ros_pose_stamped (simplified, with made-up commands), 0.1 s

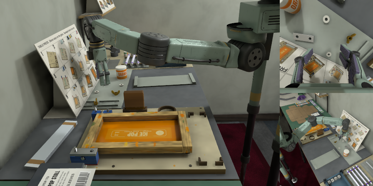R 804 -120 63, 0 1 -100, -49 87 1, 80. Base. Camera 529 888 454, 9 -90 -42, -100 -7 -7
pose: {position: {x: 0.8036, y: -0.1201, z: 0.0633}, orientation: {x: 0.255, y: -0.967, z: -0.004, w: 0.001}}
gripper: {position: 0.0804}
base: {forward: 0.0000, left: 0.0000, turn_left: 0.000}

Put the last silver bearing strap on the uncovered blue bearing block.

pose: {position: {x: 0.8097, y: -0.1687, z: 0.0543}, orientation: {x: 0.182, y: -0.983, z: 0.000, w: 0.001}}
